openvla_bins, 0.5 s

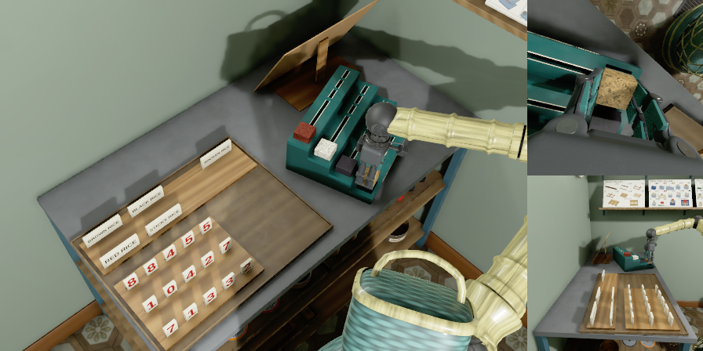R 301 -4 1580, 0 60 80, -48 70 -53, 49. Base. Camera 1337, 0 -60 -80

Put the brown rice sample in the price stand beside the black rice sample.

128 130 130 128 128 128 90 128 128 128
